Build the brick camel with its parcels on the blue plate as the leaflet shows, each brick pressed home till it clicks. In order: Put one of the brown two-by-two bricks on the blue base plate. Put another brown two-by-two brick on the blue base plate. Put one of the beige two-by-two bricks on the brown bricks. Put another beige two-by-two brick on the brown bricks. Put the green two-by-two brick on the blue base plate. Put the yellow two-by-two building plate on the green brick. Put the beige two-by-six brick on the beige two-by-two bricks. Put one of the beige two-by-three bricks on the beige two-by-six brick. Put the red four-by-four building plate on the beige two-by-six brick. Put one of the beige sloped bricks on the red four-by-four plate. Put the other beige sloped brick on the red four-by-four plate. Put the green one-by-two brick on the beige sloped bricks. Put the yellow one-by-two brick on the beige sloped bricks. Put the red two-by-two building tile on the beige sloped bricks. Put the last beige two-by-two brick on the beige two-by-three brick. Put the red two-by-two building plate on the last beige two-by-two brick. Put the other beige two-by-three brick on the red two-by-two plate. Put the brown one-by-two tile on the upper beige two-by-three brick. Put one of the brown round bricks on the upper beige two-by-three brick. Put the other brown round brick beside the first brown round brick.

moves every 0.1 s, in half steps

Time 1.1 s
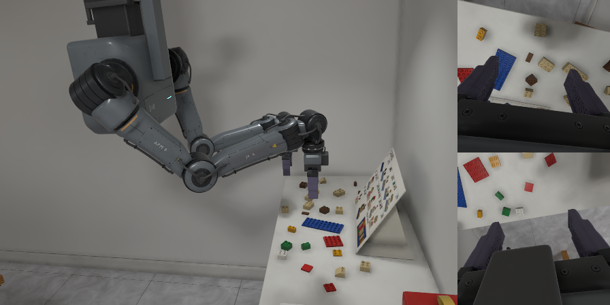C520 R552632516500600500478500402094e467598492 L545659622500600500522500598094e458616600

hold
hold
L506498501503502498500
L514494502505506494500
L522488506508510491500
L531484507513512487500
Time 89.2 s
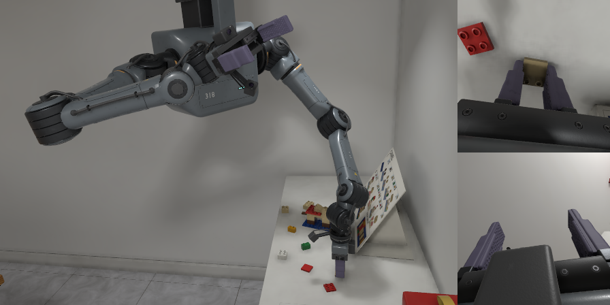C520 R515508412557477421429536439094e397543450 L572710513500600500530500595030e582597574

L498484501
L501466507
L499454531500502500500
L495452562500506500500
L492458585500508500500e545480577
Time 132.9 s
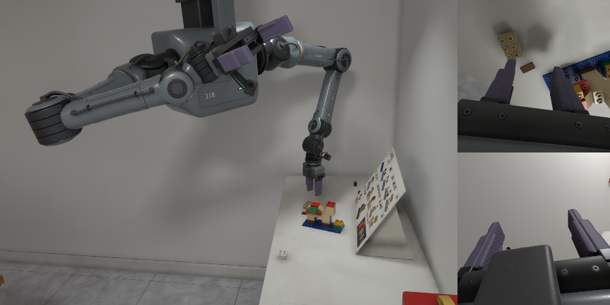C520 R515508412557477421429536439094e397543450 L572689623500600500547500412050e603552645

L483556556500442500500e496544485
L485552549500448500500
L494546528500462500500
L495536514500478500500
L501520502
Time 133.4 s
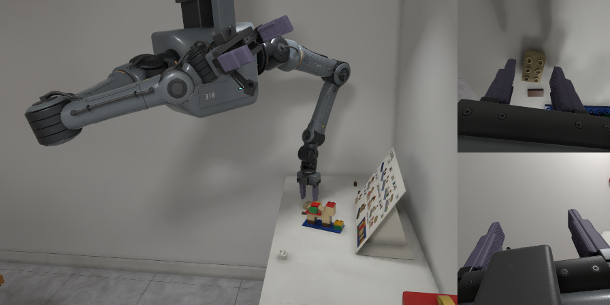C520 R515508412557477421429536439094e397543450 L569702633500600500579500438050e601563642

L500506500
hold
hold
hold
hold
L500514500
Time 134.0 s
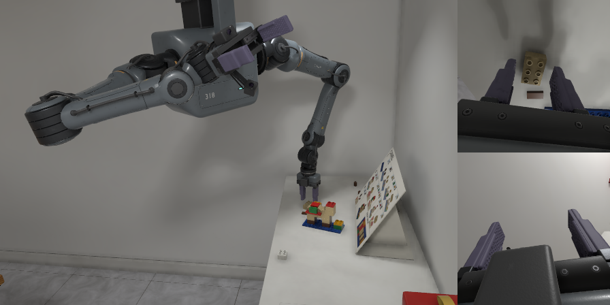C520 R515508412557477421429536439094e397543450 L569703633500600500579500438050e601564641

L500530500500500500491
L499534498
L502528499
L502516499
hold
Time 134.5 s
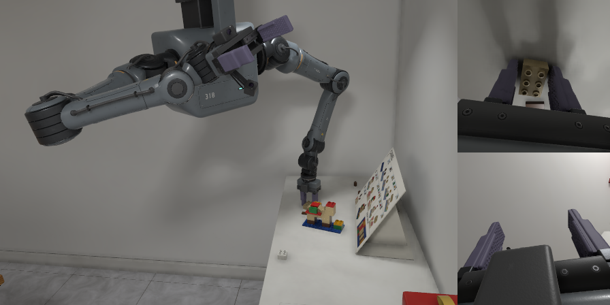C520 R515508412557477421429536439094e397543450 L569710633500600500579500438041e599570639

hold
L501500502500500500460
hold
hold
hold
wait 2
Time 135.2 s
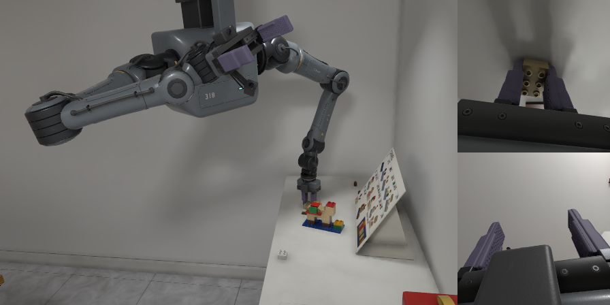C520 R515508412557477421429536439094e397543450 L569710633500600500579500438031e599570639

L500484500
L500466497500496500500
L506452488500480500500
L507446477500462500500
L509444465500450500500
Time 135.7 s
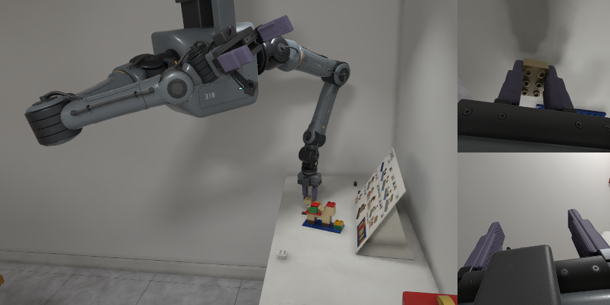C520 R515508412557477421429536439094e397543450 L570701631500600500587500451031e601562643

L512444460500446500500
L512444457500444500500
L513446455498444501500
L515450451498444501500
L515454448500444500500
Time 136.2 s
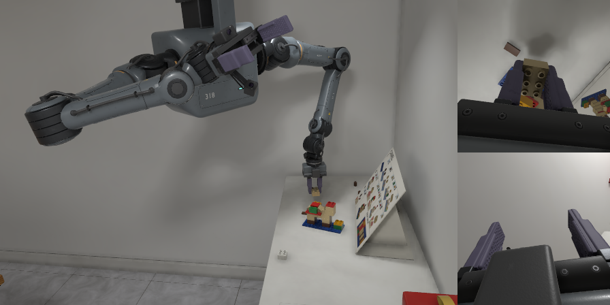C520 R515508412557477421429536439094e397543450 L573685618500600500600500503031e603549646

L514458443500444500500
L516462442501444502500
L518470438501444502500
L520480434500444500500
L518490432500444500500
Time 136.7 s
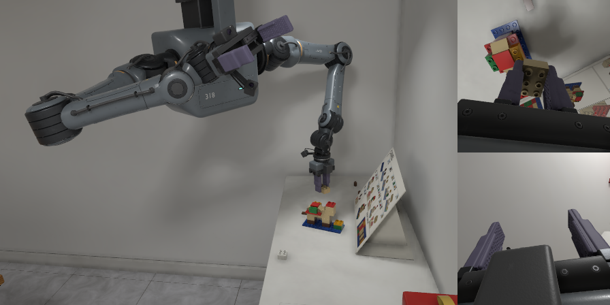C520 R515508412557477421429536439094e397543450 L578676602500600500585500553031e604547645

L518498432500444500500e516526462
L518506435500448500500e515530461
L517512444500454500500e510532464
L507522469500470500500
L504526489500484500500
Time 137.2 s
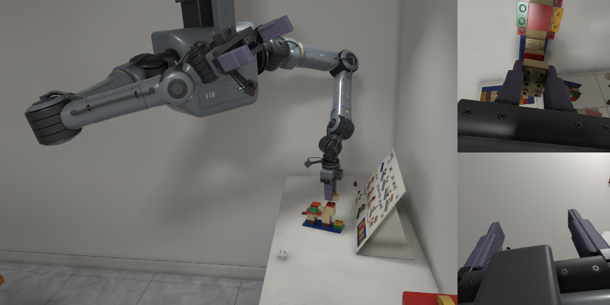C520 R515508412557477421429536439094e397543450 L582678586500600500554500584031e607555636

L502518499
hold
hold
hold
hold
L498504501
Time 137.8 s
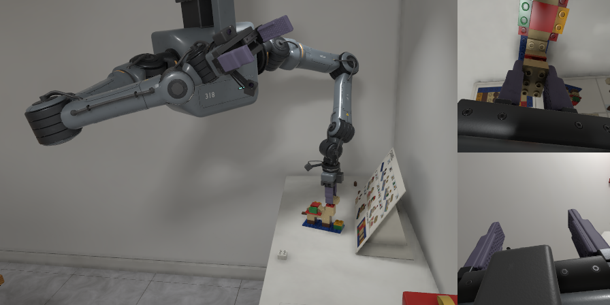C520 R515508412557477421429536439094e397543450 L582681586500600500552500586031e607557635

L500508500
L500508500
L500506500
L500506500
hold
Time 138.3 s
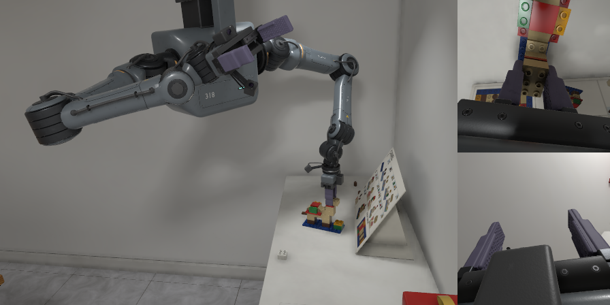C520 R515508412557477421429536439094e397543450 L582682586500600500552500586031e607558634

L500502500
hold
hold
L500508500
L498512501
hold
L498508501
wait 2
L500504500500500500510
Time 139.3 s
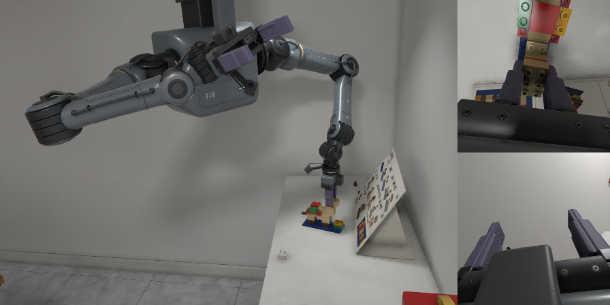C520 R515508412557477421429536439094e397543450 L582683586500600500552500586031e607559634

L500502500500500500512
L500500500
hold
hold
L500498500
L500484500
